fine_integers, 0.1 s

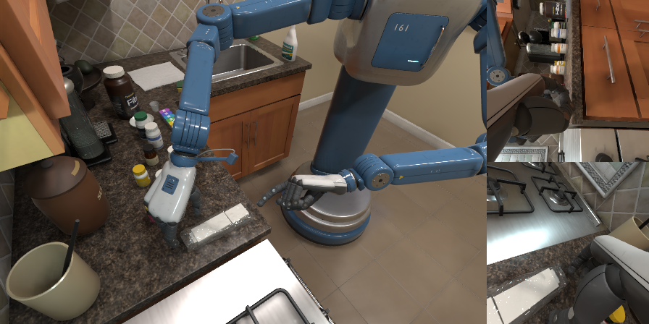R 864 -580 33, -8 1 -100, 97 -23 -8, 55, tips 21 14 177, 21 119 178, 9 62 106, -14 57 94, -30 56 85. L 764 -311 10, 69 -37 -62, 26 93 -25, 0, tips 47 -111 134, 41 -156 172, 8 -57 91, -14 -53 83, -31 -53 77. Camera 1181 -356 642, -69 -15 -70, -23 97 2
86383,-57991,3319,-24136,-19152,791,5534,2137,1386,17677,2102,11924,17817,892,6176,10564,-1395,5715,9356,-3050,5584,8451,76375,-31103,1043,1793,22749,-4352,0,4659,-11072,13444,4083,-15609,17205,751,-5712,9098,-1374,-5329,8299,-3138,-5286,7699

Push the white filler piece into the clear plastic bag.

86886,-58632,5605,-24192,-19171,768,5542,2139,1364,17675,2107,11906,17817,879,6164,10507,-1398,5700,9342,-3013,5627,8399,75465,-28826,1999,1283,23245,-4294,0,4659,-11064,13443,4075,-15597,17209,748,-5628,9163,-1377,-5335,8276,-3115,-5290,7766
